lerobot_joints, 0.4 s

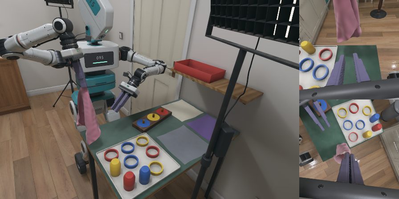R joints 123 47 -90 93 -72 96 -9, 495 -219 379, 27 14 -95, 83 -54 15, 2. L joints 77 35 -78 104 92 -50 -15, 475 -55 184, 13 -73 -67, -98 -18 0, 24. Torso joints 336. Base. Camera 1251 -425 723, -69 55 -48, 59 80 8
{"right_j1.pos": 123.2, "right_j2.pos": 47.4, "right_j3.pos": -90.1, "right_j4.pos": 92.9, "right_j5.pos": -71.7, "right_j6.pos": 96.1, "right_j7.pos": -9.2, "right_grip.pos": 1, "left_j1.pos": 77.2, "left_j2.pos": 35.0, "left_j3.pos": -78.3, "left_j4.pos": 104.5, "left_j5.pos": 92.2, "left_j6.pos": -49.8, "left_j7.pos": -15.2, "left_grip.pos": 18, "t1.pos": 335.8, "forward.pos": 0.0, "left.pos": 0.0, "turn_left.pos": 0.0}

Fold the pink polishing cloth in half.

{"right_j1.pos": 124.4, "right_j2.pos": 45.8, "right_j3.pos": -91.8, "right_j4.pos": 93.7, "right_j5.pos": -73.6, "right_j6.pos": 96.7, "right_j7.pos": 5.2, "right_grip.pos": 0, "left_j1.pos": 77.2, "left_j2.pos": 35.0, "left_j3.pos": -78.3, "left_j4.pos": 104.5, "left_j5.pos": 92.2, "left_j6.pos": -49.8, "left_j7.pos": -15.2, "left_grip.pos": 18, "t1.pos": 335.8, "forward.pos": 0.0, "left.pos": 0.0, "turn_left.pos": 0.0}
